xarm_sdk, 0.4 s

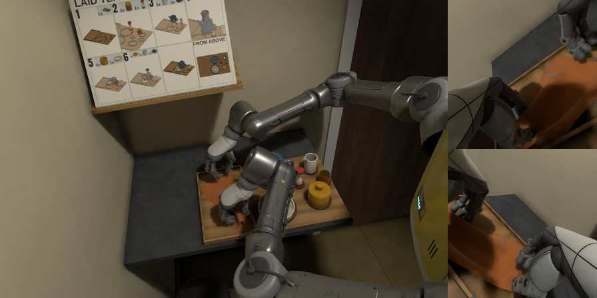R 654 -305 934, 0 0 -100, 79 61 0, 24, tips 15 30 134, 25 71 135, 7 71 135, -11 71 131. L 567 -158 911, -12 -4 -99, -89 -44 13, 24, tips 15 -31 134, 25 -71 136, 6 -71 135, -11 -71 131. Base. Camera 368 418 1744, 26 -70 -67, -96 -25 -11
right.set_servo_cartesian([653.8, -305.0, 933.5, -179.8, 0.2, 127.6])
right.set_gripper_position(198)
right.move_thumb(15.3, 30.5, 133.9)
right.move_index(24.6, 70.7, 135.3)
right.move_middle(6.6, 70.9, 135.1)
right.move_ring(-11.1, 71.0, 131.4)
left.set_servo_cartesian([566.7, -158.3, 910.8, 172.8, 1.0, -63.9])
left.set_gripper_position(193)
left.move_thumb(15.3, -30.8, 134.1)
left.move_index(25.1, -70.7, 135.8)
left.move_middle(6.5, -70.5, 135.4)
left.move_ring(-11.3, -70.9, 131.0)
base.move(0.0, 0.0, 0.0)

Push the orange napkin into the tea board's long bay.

right.set_servo_cartesian([653.9, -305.1, 933.4, -179.8, 0.2, 127.6])
right.set_gripper_position(197)
right.move_thumb(15.5, 30.6, 133.9)
right.move_index(24.7, 70.7, 135.4)
right.move_middle(6.5, 71.5, 134.7)
right.move_ring(-11.1, 71.3, 130.8)
left.set_servo_cartesian([566.3, -158.5, 905.1, 179.8, 0.9, -63.8])
left.set_gripper_position(196)
left.move_thumb(15.5, -30.8, 133.6)
left.move_index(24.9, -71.4, 134.9)
left.move_middle(6.5, -70.2, 135.5)
left.move_ring(-11.3, -71.1, 131.1)
